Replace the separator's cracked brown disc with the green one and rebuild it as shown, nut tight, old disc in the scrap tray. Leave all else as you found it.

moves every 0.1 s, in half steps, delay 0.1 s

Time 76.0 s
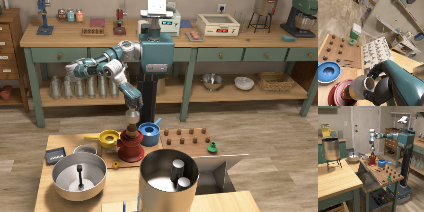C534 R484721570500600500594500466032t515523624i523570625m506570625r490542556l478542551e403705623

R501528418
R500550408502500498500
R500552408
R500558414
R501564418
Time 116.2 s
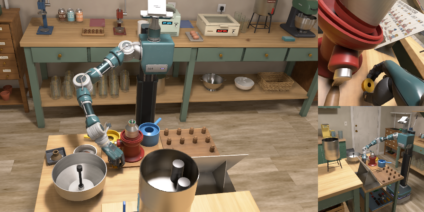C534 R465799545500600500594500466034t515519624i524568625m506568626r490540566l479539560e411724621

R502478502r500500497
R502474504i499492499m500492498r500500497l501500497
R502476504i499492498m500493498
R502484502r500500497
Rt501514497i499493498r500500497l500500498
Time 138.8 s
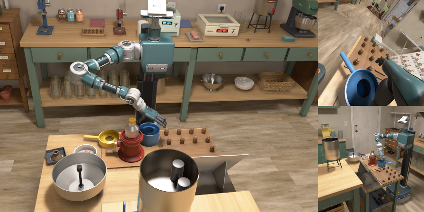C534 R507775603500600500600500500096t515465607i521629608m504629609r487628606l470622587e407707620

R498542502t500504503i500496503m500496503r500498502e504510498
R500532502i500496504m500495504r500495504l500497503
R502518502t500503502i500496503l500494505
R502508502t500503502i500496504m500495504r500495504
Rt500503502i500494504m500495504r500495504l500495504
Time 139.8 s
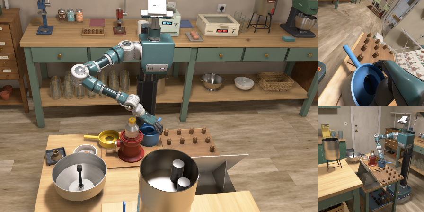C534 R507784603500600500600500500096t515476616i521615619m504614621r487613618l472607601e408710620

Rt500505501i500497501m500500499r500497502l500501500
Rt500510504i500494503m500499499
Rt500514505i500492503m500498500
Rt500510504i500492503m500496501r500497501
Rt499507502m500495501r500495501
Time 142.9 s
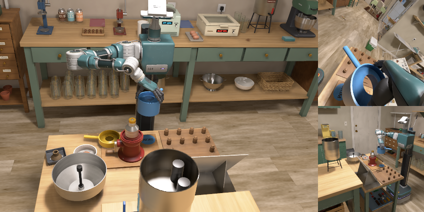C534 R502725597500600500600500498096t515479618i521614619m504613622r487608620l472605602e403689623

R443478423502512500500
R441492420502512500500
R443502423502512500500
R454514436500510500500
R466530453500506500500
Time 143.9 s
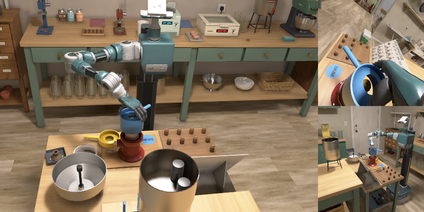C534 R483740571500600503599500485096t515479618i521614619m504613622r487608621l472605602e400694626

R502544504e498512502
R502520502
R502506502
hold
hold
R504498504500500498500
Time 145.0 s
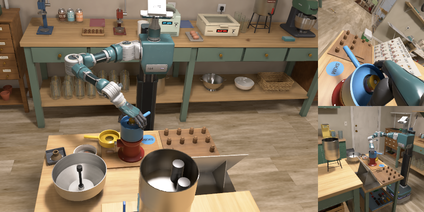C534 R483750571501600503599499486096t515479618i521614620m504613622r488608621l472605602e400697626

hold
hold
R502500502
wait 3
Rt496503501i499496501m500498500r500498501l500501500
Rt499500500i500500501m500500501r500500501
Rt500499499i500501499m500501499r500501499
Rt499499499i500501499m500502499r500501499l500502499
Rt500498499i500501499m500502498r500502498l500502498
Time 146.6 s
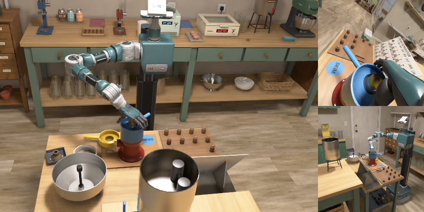C534 R484752571501600503599499486096t515471613i521621614m504621616r487619614l472614595e400698626

R502486504t501498499i500503498m500503497r500505497l498506494
R502466504t500497498r500504497l499504496
R494460520498492500500
R482472549498480500500
R468486567498472500500
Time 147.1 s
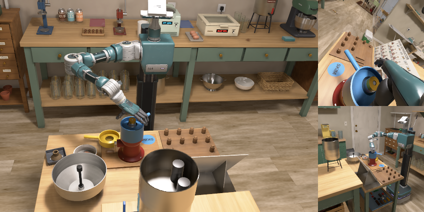C534 R482746574501600502599499490096t515469612i521624612m504625613r487626609l471620590e399697627

R461496575500466502500
R458500571500464502500
R451500558500464502500
R438500543500464502500
R427500528500464500500
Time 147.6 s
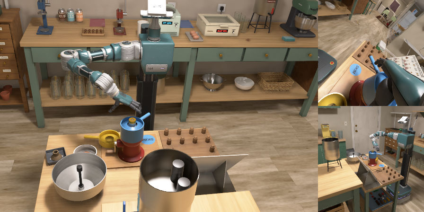C534 R470745591500600501598500521096t515469612i521624612m504625613r487626609l471620590e391697639

R422512515500464500500
R421532507498466502500e488500521
R435558504498472502500e495504512
R460582502500484502500e500510502
R484598503500492502500e505518492
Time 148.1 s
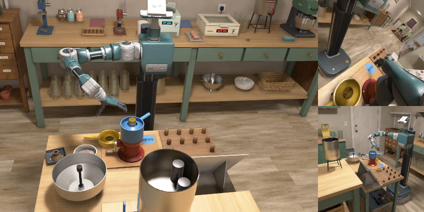C534 R451754593501600500587499549096t515469612i521624612m504625613r487626609l471620590e388698646

R496602502e507520487
R500602502e510520483
R502596502
R502582502
R502560502
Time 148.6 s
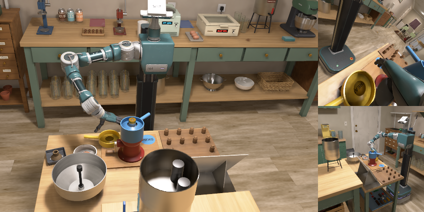C534 R450781594500600500586500550096t515469612i521624612m504625613r487626609l471620590e390703642

R502534502
R502512502
R502502502
hold
hold
R504514500t500502501i500499501r500498502l500499501
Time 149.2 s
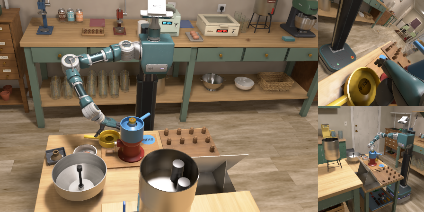C534 R449788594500600500586500550096t515469612i521624612m504625613r487626609l471620590e391706640

R506528503t500505503i500497502m500499501
R504532502t500501501i500499501m501500500
R502528502t500504502i500498501m500499500r500495504l500497503
R502518502i500495504m500496504r500494504l500495504
R502510502t500503502m500496504r500493504l500495505
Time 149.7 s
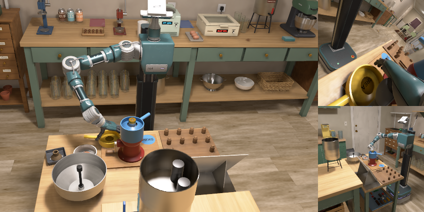C534 R450794594500600500586500550096t515472614i521622613m504624613r487623612l471617592e392708639

Rt500501501i500495504m500496504r500493504l500495504
Rt500496498i500494504m500494504l500496503
Rt500495497i500494504m500494504r500496503l501495504
Ri500498501m500494503r500496503l500495504
Rm500495503r500495503l500495503
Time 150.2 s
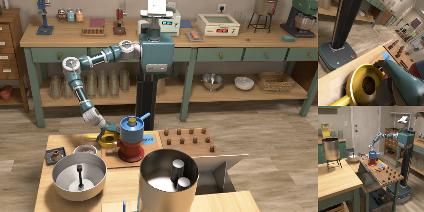C534 R450795594500600500586500550096t515471613i521615619m504617620r487614618l472610599e393709638

Rm500495503r500494503l500494504
Rm500496503r500494502
Rm500495503r500495501l500498501
Rm500495502r500496500l500498501
Rm500494502r500495500l500496502
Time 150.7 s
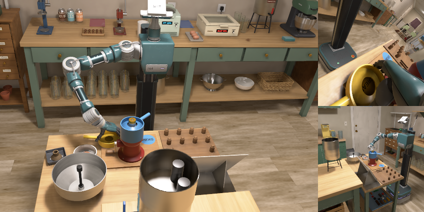C534 R450795594500600500586500550096t515469612i521614619m504610624r487605622l472602603e393709638

Rt500502501i500499501m500499500r500502500l500504498
Rt500506504i500496502m500499500
Rt500510505i500494502m500498500
Ri500494502m500495501
Rt500509504i500493503m500491502r500498500l500499500
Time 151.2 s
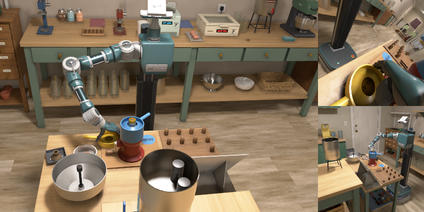C534 R450795594500600500586500550096t515473615i521612620m504609624r487606622l472603603e393709638

Rt499506503i500492503m500489502r500497500l500498501
hold
Rt498505502
hold
Rt497504501i500492503r500497501
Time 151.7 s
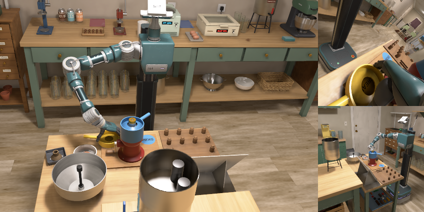C534 R450795594500600500586500550096t516476616i521611621m504609625r487604621l472602603e393709638

R502490502
R502480502
R502474502t495502500
R502474504
R502482502
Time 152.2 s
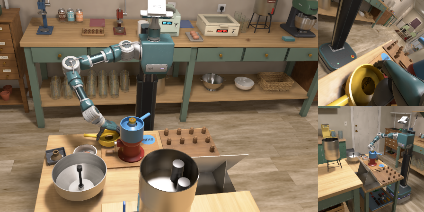C534 R450792594500600500586500550096t517477617i521612620m504609625r487605621l472602603e392708639

R502492502
hold
R502498502
R502496502
R502478502t498503501i500490504m501488502r501497501
R500454502
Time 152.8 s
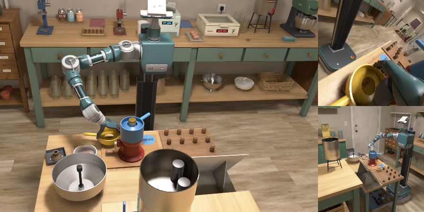C534 R450790594500600500586500550096t515477617i521612620m504609625r487605621l472602603e391707640

R502426502
R502408502e489470515
R502398502
R502396502
R502396504
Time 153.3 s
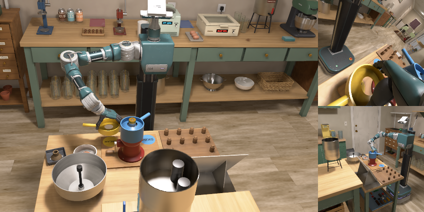C534 R450770594500600499586500550096t516477617i521612621m504609625r488604622l472602603e389701644

R504394502
R510396497502504500500
R523400490502508500500
R542414476502516502500
R561432463502524502500
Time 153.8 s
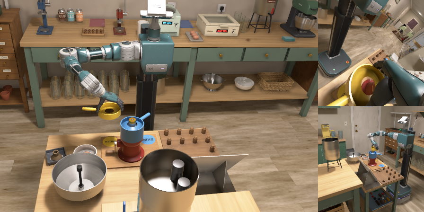C534 R452743592500600500588500548096t516477617i521612621m504609625r488604622l472602603e388697645

R576458455500530500500e528484452
R585478447500534500500e533486447
R587490445500536500500e537492445
R587500445500534500500e539496447
R574512454500530500500e536498455
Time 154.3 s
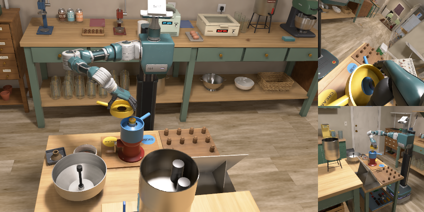C534 R472732579499600501598501522096t516477617i521612621m504609625r488604622l472602603e397693630

R559524465500524500500e527502468
R534534481498514500500
R512538495
R502526502
hold
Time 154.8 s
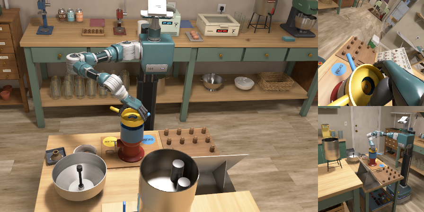C534 R484739571499600502600501505096t516477617i521612621m504609625r488604622l472602603e403694623

hold
hold
R500502500502500500500
R500504500502498500500
R500508500502498500500
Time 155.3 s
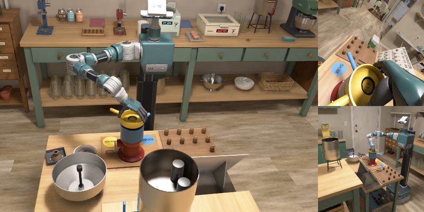C534 R484741571499600502600501505096t516477617i521612621m504609625r488604622l472602603e403695623

R502510502
R502512502
R502512502
hold
hold
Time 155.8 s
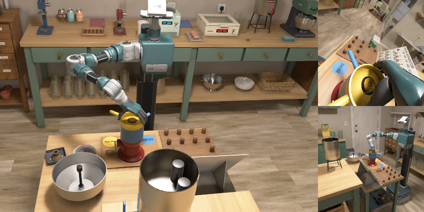C534 R484744571499600503600501505096t516477617i521613621m504609625r488604622l472602603e403696622

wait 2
Rt496503501i499492503m500491501r501498500
Rt498501500i500497501m500497500r500499500
Rt500499500i500501500m500501500r500501500
Rt499499499i500501499m500501499r500501500l500502499
Rt498498499i500501499m500501499r500502500l500503498
Rt500498498i500501499m500502499r500502499l500503498
Rt501495496i500505496m500507495r500507496l500507495
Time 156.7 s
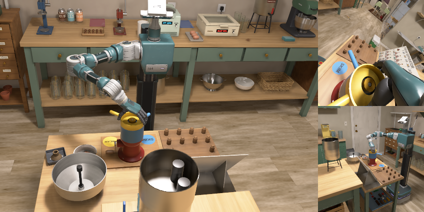C534 R484744571499600503600501505096t516475616i522615619m504611624r487606621l472604603e403696622

Rt499493494i500507495m500512491r500513492l500512491
R502500504t499495496m500509492l499512491
Rt499500500i499503498m500505496r500509494
R502496502t500501500i499503497m500504497r500508495l499506494
R500476502m500503498
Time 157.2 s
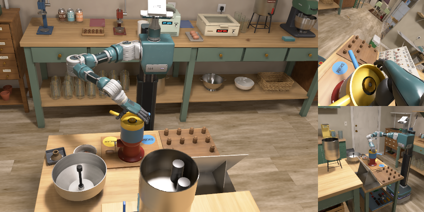C534 R484744571499600503600501505096t515468611i522622614m504622615r487620613l471617592e403696623

R494456501500502500500i500502498m500502498
R462462497500508500500r500501499
R427480489498514500500t500500501e469492537
R403492485498518500500e459496551
R397496485498520500500e464502549
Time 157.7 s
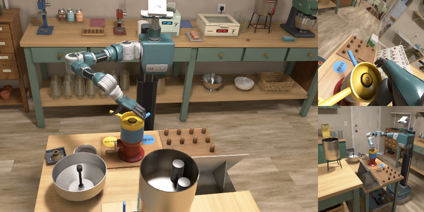C534 R476737569499600503600501500096t515469611i521624612m504625613r487626610l471620590e399694627

R397500483498520500500e468504547
R397500483498520500500
R397498483498520502500
R397500485500518502500
R401514485500518502500
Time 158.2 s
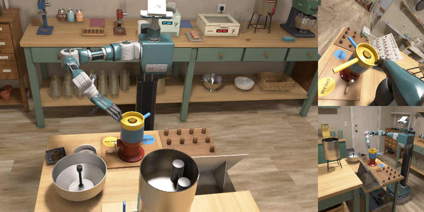C534 R447737564500600501598500481096t515469612i521624612m504625613r487626610l471620590e391695639

R405530486498518500500
R423554487498516500500
R443578491498512502500
R468596495
R488602499500502502500e503512492
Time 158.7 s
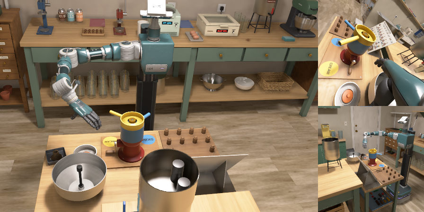C534 R424748560500600500594500467096t515469612i521624612m504625613r487626610l471620590e388698645

R500604502
R502602502
R502602504
R500594502
R502574502
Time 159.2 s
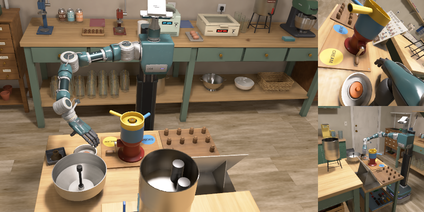C534 R422776560500600500594500466096t515469612i521624612m504625613r487626610l471620590e390703642

R504550502
R504522502
R502504502
hold
hold
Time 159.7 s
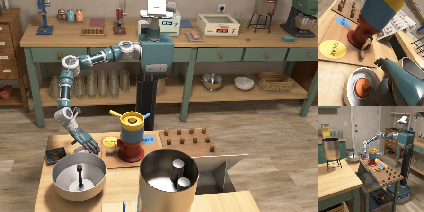C534 R423788560500600500594500466096t515469612i521624612m504625613r487626610l471620590e392707639

R502514502t500501500i500499500m500499500r500498501l500500501
R502530500t500505503i500497502m500498501
R504534500t500501500i500499500m500499500
R504528500t500504502i500498501m500499500r500495504l501497503
R502518502i500497503m500496504
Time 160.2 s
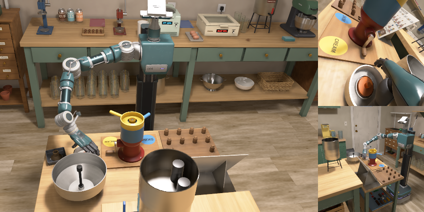C534 R423795559500600500594500466096t515471613i521622613m504623614r487624610l471619590e393709637

R502508504i500498503m500496504r500495504
R502502502t500499500i500497503r500495504l500496504
Rt500496498i500495504m500495504r500495504l500496504
Ri500494504m500495503r500494504l500495504
Rt500497498i500494504m500494504r500493504l500495504
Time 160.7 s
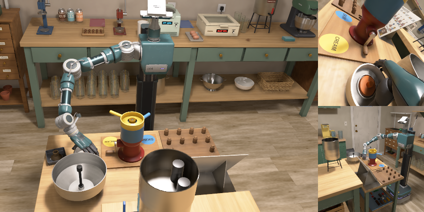C534 R423797559500600500594500466096t515471613i521618617m504618619r487616617l472613596e394711637

Ri500493504m500494503r500493503l500496503
Ri500499500m500495503r500493503l500496503
Rm500495503r500494501l500494504
Rm500495503l500494504
Rm500495502r500495500l500495503
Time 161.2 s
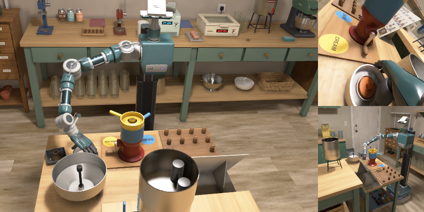C534 R423797559500600500594500466096t515469611i521613620m504610624r488605621l472606601e394711637

Rm500499500r500494500
Rt500504503i500498501m500499500r500503500l500501499
Rt500509505i500496502m500499500
Rt500511506i500494502m500496500
Rt500507504m500494501r500500501
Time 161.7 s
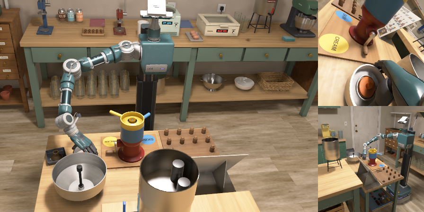C534 R423797559500600500594500466096t516473614i521612620m504610624r487607621l472603602e394711637

Rt499506503i500493503m500489502r500497501l500499501
Rr500499500
Ri500493503r500498500
Ri500492503
Rt497502500r500497501
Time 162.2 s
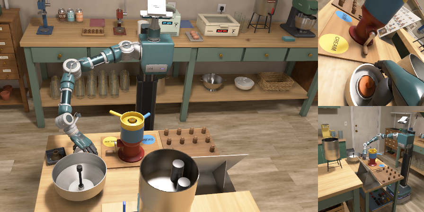C534 R423796559500600500594500466096t517477617i521612620m504610624r487607621l472603603e394711637

R502498502
R502490502
R502480504
R502472502t496502500i500491503m501488502r501498501e495484506
R502470502e498486500
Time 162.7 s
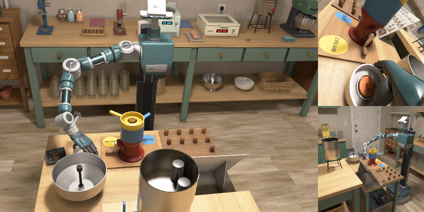C534 R423794559500600500594500466096t517477616i521612620m504610624r487606621l472603603e393710637

R502478502
hold
hold
hold
R502476502
R502450502
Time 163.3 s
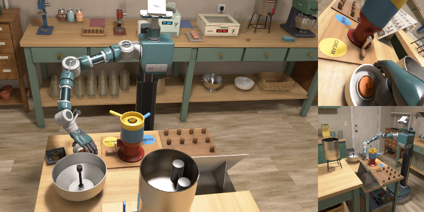C534 R423791559500600500594500466096t515475615i521611621m504609625r488606622l472603603e393708638

R502422502t499503502
R504406504
R504398502
R502396502
R502396502
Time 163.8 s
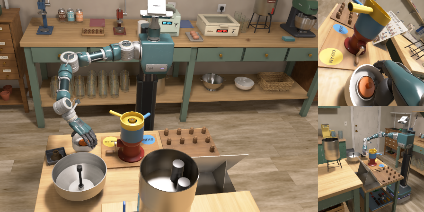C534 R423771559500600500594500466096t515473615i521610621m504608625r488605622l472603603e389702643

R502396504
R506396505
R510396505
R528402506500498500500t499504502i499494502r500499500
R549414510500496500500
